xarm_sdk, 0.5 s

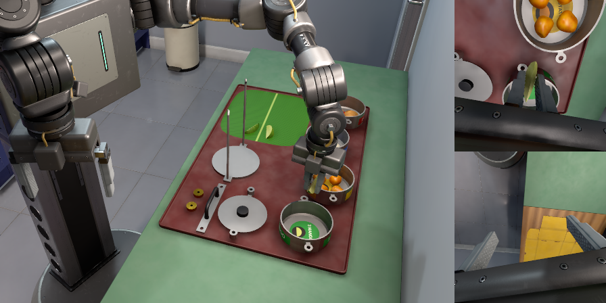R 441 -241 361, 0 0 -100, 76 65 0, 110. L 621 262 97, -1 0 -100, 99 17 -1, 17. Base. Camera 950 -485 867, -48 60 -64, 78 63 1
right.set_servo_cartesian([440.8, -240.8, 361.3, 179.8, 0.2, 130.2])
right.set_gripper_position(850)
left.set_servo_cartesian([621.4, 261.7, 97.3, -179.5, 0.1, 99.9])
left.set_gripper_position(130)
base.move(0.0, 0.0, 0.0)

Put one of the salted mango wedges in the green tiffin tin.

right.set_servo_cartesian([440.6, -240.7, 361.5, 179.8, 0.1, 130.2])
left.set_servo_cartesian([669.2, 210.5, 87.0, -179.8, -0.3, 96.8])
left.set_gripper_position(118)
